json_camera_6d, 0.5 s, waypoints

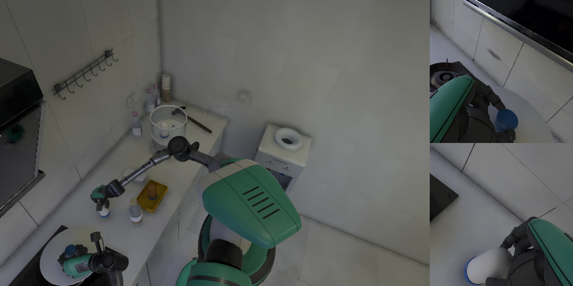R -558 302 1359, -12 67 73, -93 -34 16, 26, tips 15 18 124, 14 73 125, 7 44 67, -10 40 59, -21 40 54. L -508 382 974, -57 -11 82, 78 -39 49, 17, tips 15 -25 124, 15 -69 126, 6 -45 63, -10 -43 56, -22 -42 51. Base. Camera 1366, 11 -68 -73
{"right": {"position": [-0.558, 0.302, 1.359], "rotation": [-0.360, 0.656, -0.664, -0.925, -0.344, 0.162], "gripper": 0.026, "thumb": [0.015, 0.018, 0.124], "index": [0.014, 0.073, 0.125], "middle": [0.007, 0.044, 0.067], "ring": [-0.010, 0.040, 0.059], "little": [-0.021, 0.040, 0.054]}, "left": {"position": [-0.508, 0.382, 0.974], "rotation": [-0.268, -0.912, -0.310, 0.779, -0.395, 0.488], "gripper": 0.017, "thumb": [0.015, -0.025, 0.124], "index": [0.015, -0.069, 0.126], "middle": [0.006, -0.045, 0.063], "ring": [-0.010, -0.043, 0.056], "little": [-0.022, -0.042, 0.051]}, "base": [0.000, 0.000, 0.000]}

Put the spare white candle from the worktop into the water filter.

{"right": {"position": [-0.478, 0.210, 1.315], "rotation": [-0.344, 0.643, -0.684, -0.902, -0.430, 0.048], "gripper": 0.011, "thumb": [0.020, 0.063, 0.107], "index": [0.022, 0.030, 0.106], "middle": [0.007, 0.045, 0.063], "ring": [-0.010, 0.042, 0.056], "little": [-0.021, 0.041, 0.051]}, "left": {"position": [-0.506, 0.382, 0.974], "rotation": [-0.267, -0.912, -0.310, 0.778, -0.394, 0.489], "gripper": 0.002, "thumb": [0.017, -0.043, 0.119], "index": [0.017, -0.053, 0.121], "middle": [0.006, -0.045, 0.063], "ring": [-0.010, -0.044, 0.055], "little": [-0.021, -0.041, 0.051]}, "base": [0.000, 0.000, 0.000]}
